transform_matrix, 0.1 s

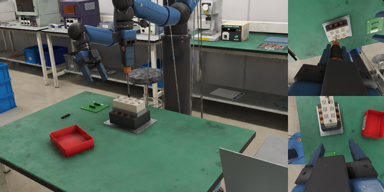R 515 -235 163, 32 46 -83, 92 -37 15, 76. L 576 -78 256, 2 0 -100, -76 -65 -2, 31. Base. Camera 1668 281 560, -90 -25 -36, -25 97 -5
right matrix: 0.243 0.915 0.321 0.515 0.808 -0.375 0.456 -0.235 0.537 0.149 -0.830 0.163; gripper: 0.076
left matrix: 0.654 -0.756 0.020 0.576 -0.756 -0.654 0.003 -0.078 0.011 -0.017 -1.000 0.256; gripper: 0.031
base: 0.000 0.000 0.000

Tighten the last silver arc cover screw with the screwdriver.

right matrix: 0.243 0.915 0.321 0.515 0.807 -0.374 0.456 -0.235 0.538 0.149 -0.830 0.163
left matrix: 0.919 -0.393 0.024 0.573 -0.393 -0.919 0.002 -0.086 0.022 -0.011 -1.000 0.257; gripper: 0.000
